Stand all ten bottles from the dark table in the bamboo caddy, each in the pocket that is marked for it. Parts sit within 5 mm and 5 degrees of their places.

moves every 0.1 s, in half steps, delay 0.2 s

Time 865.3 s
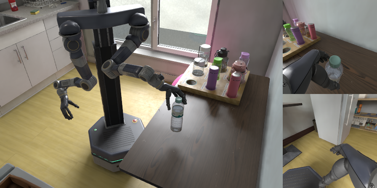C536 R371770570559580490483500402096t515488623i521606624m504606625r487607622l472604602e407708574 L545693489526581447410500456084t515503625i521404626m504404625r487403622l473404607e451673556

Lt500490500i500511500m500512500r500512500
L501498502t500495500i501511500m500512500r500512500l500509499
Lt500501500i501500500m501500500r500505500l500501500
Lt500492499i500500499m500499499
Lt501484499i499502499m500500499
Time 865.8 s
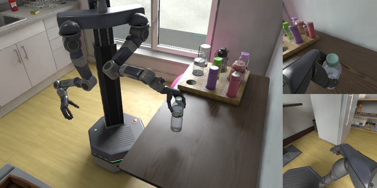C536 R371770570560580490483500402096t515488623i521606624m504606625r487607622l472604602e407708574 L546695488526581447410500456058t515493625i521420626m504420626r487423622l473422609e452674556

Lt501481499i499507499m500504499
Lt501485499i500509500m500506499
Lt501483498i500512499m500509499r500503500l500503500
Li500513499m500510499
hold
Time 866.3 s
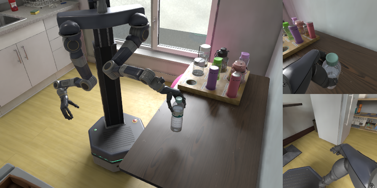C536 R371770570560580490483500402096t515488623i521606624m504606625r487607622l472604602e407708574 L546695488526581447410500456056t515489625i521418625m504418625r487423622l473421610e452673556

Li500511499m501508499
L501496502
L501480502
L502462506
L508444521
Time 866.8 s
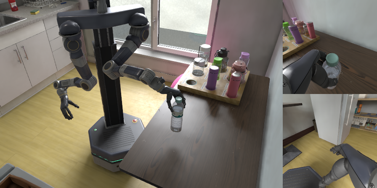C536 R371770570560580490483500402096t515488623i521606624m504606625r487607622l472604602e407708574 L546695488526581447410500456054t515489624i521420625m504420626r487426622l473424610e452673555

L513436542500498500500t503482498i499509499e488472490
L521440569500488500500e489476493
L529456589500476500500e492484496
L533468599500468500500
L533476599500466500500
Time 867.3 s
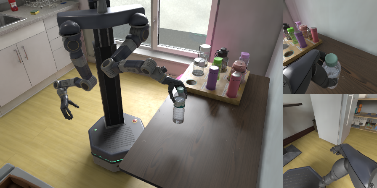C536 R371770570560580490483500402096t515488623i521606624m504606625r487607622l472604602e407707574 L549682496528581448412500453054t515489624i521420625m504420626r487426622l473424610e450668553

L534480596500464500500
L533484594500462500500e512496487
L532486591500462500500e515494484
L529488589500462500500e521496482
L530488587500462500500e524496478
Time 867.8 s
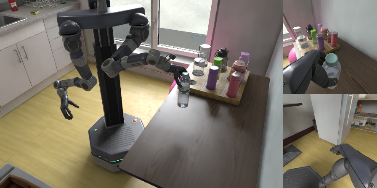C536 R371770570559580490483500402096t515488623i521606624m504606625r487607622l472604602e407707574 L559676522543581460432500427054t515489624i520420625m504420626r487426622l473424610e452667551

L530490587500462500500e530494476
L530490587500464500500e535494474
L530492587501464502500e538494471
L531492589501462502500e548494469
L532492591500462500500e555492469
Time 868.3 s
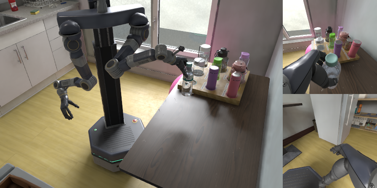C536 R371770570559580490483500402096t515488623i521606624m504606625r487607622l472604602e407707574 L568674546554581477461499408054t515489624i520420625m504420626r487426622l473424610e459666545

L532494593500464500500e562492471
L533498594502464499500e569492472
L534500598502464499500e574494477
L536504596500468500500e580496481
L530514587500476500500e569500489
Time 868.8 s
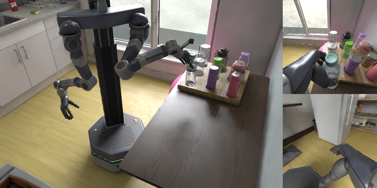C536 R371770570559580490483500402096t515488623i521606624m504606625r487607622l472604602e407708574 L577673572558582497495500400054t515489624i520420625m504420626r487426622l473424610e475664537

L525524572500486500500e552508498
L513530546e526516505
L504532522e503518507
L498518505
hold
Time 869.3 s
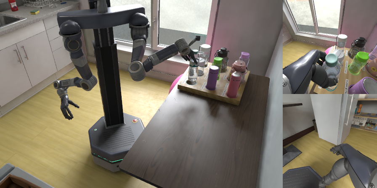C536 R371770570559580489483500402096t515488623i521606624m504606625r487607622l472604602e407707574 L585679593557582508514500401054t515489624i520420625m504420626r487426622l473424610e491665535

L498496501
hold
L498498501
L496502501
L493504503
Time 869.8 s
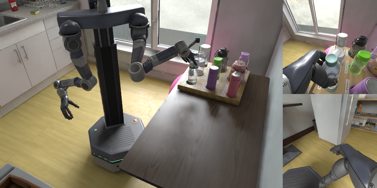C536 R371770570559580490483500402096t515488623i521606624m504606625r487607622l472604602e407707574 L585682593557582508514500401054t515489624i520420625m504420626r487426622l473424610e490666536

L493506505
L496506501502500499500
L498506501
L498508501501500502500
L496508501
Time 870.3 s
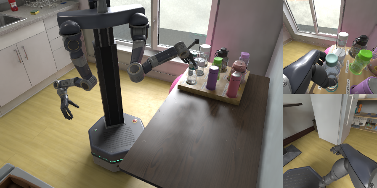C536 R371770570559580490483500402096t515488623i521606624m504606625r487607622l472604602e407707574 L585684594557582509514501401054t515489624i520420625m504420626r487426622l473424610e489668537

L497508503
L499506503
L498506501
L498508501
L498508501
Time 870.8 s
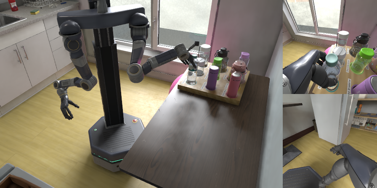C536 R371770570559580490483500402096t515488623i521606624m504606625r487607622l472604602e407707574 L585687594556582509514501401054t515489624i520420625m504420626r487426622l473424610e489670537

L499508503
L499506503
L498506501
L498508501
L496508501
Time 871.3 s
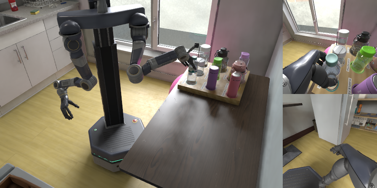C536 R371770570559580490483500402096t515488623i521606624m504606625r487607622l472604602e407707574 L585690594556582509514501401054t515489624i520420625m504420626r487426622l473424610e488671538

L496508501
L499508503
L499506503t503483498i500510499m500507498e497498499
hold
L498498501
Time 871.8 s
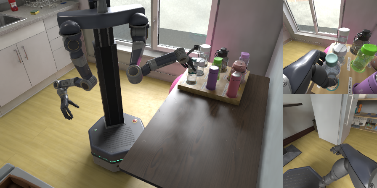C536 R371770570559580490483500402096t515488623i521606624m504606625r487607622l472604602e407707574 L585693594556582509514501401054t515489624i520420625m504420626r487426622l473424610e487673540

hold
hold
hold
hold
L496496501
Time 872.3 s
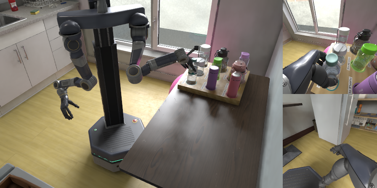C536 R371770570559580490483500402096t515488623i521606624m504606625r487607622l472604602e407707574 L585694594556582509514501401054t516489624i520420625m504420625r487426622l473424610e487673539

hold
L496496501
hold
Lt501482498
hold
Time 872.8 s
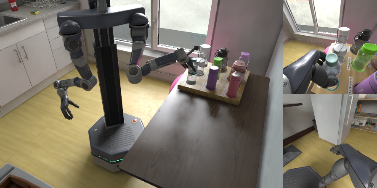C536 R371770570559580490483500402096t515488623i521606624m504606625r487607622l472604602e407707574 L584694593556582509514501401054t516489624i520420625m504420625r487426622l473424610e486673539

L498498501t500491499i500505499m500504499
Lt501500500i500501500m500501500
L496494501t501502500i500498500m500499500r500498500l500498500
L494492500t501502500i500497500m500497500r500497500l500497500
L489486500t501503500i500496500m500496500r500495500l500495500
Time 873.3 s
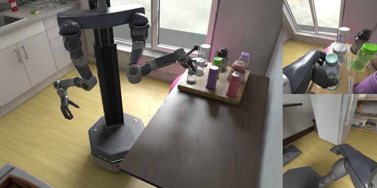C536 R371770570559580490483500402096t515488623i521606624m504606625r487607622l472604602e407707574 L584694593556582509514501401055t515490624i521420625m503420625r487426622l473424610e486673539

L483478500t500506500i500492500m500492500r500488500l500490500
L473462497t499512500i500487500m500487500r500482500l500483497
L460442496t499509500r500484500
L451426495t499505500i500494500l500492497e470466488
L449412494l500497499e470458483
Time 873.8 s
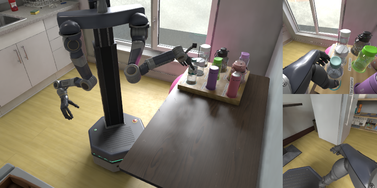C536 R371770570559580490483500402096t515488623i521606624m504606625r487607622l472604602e407707574 L580688593556582509514501401072t516498625i521410626m503411626r487414622l472412609e484671539

L455404493t500499500e480454482
L464402496e495450481
L476412498e499450481
L485432499e505460485
L492458501e505476492
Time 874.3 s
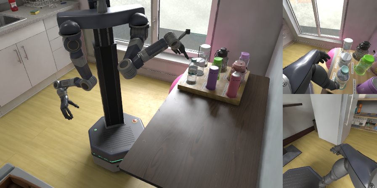C536 R371770570559580490483500402096t515488623i521606624m504606625r487607622l472604602e407707574 L568664591556582509514501401083t515502624i521404626m503405625r487404622l472403606e478659534

Le499492496
hold
L501500502
hold
hold
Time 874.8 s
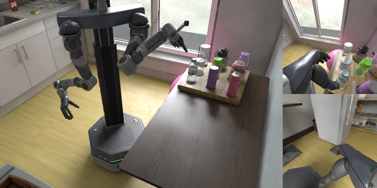C536 R371770570559580490483500402096t515488623i521606624m504606625r487607622l472604602e407707574 L566654590556582509514501401083t515502624i521404626m503405625r487404622l472403606e478653532

hold
L503500501
hold
hold
hold
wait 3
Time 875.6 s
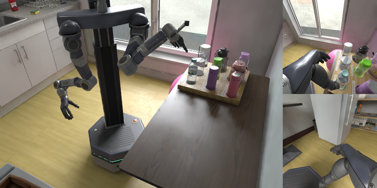C536 R371770570559580490483500402096t515488623i521606624m504606625r487607622l472604602e407707574 L566655590556582509514501401083t515502624i521404626m503405625r487404622l472403606e479653532

hold
hold
hold
hold
hold
